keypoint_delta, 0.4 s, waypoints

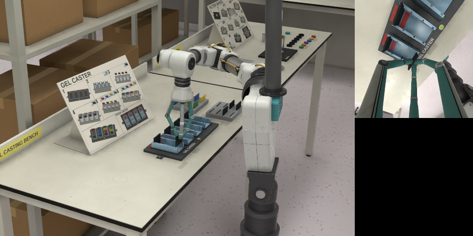R 23 977 2017, -3 100 -7, 90 -1 -44, 0, tips 0 -9 198, 3 3 199, -4 3 198. Base. Camera 1953, 1 41 91, 100 -1 0

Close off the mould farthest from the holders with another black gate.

R501505501466500518536500484t500525489i470481481m530481483 B500500500
